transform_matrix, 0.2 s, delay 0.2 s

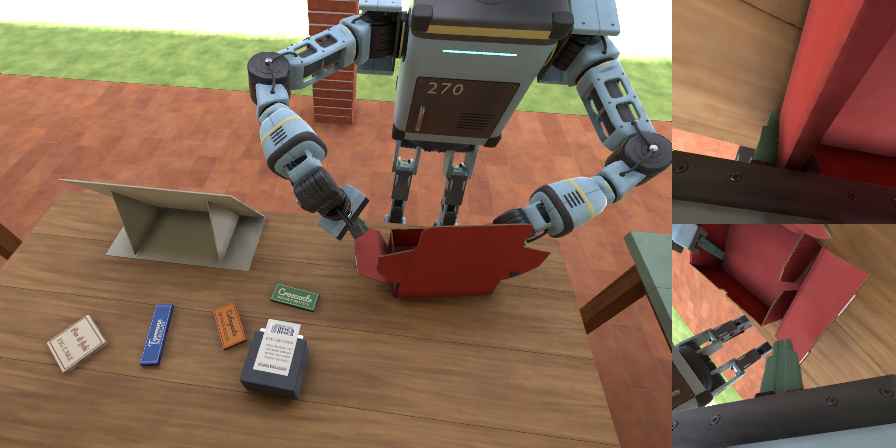R 484 -235 174, -27 45 -85, 72 -50 -48, 0. L 411 90 23, -31 -6 -95, 16 -99 1, 13. Base. Camera 1016 -225 867, -61 -8 -79, -13 99 0
right matrix: 0.642 0.719 -0.266 0.484 0.743 -0.499 0.446 -0.235 0.188 -0.484 -0.854 0.174; gripper: 0.000
left matrix: 0.937 0.158 -0.312 0.411 0.146 -0.987 -0.062 0.090 -0.318 0.013 -0.948 0.023; gripper: 0.013
base: 0.000 0.000 0.000

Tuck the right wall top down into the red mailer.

right matrix: 0.826 0.505 -0.249 0.491 0.545 -0.604 0.581 -0.260 0.143 -0.616 -0.775 0.166
left matrix: 0.916 0.158 -0.370 0.408 0.144 -0.987 -0.064 0.092 -0.375 0.006 -0.927 0.011
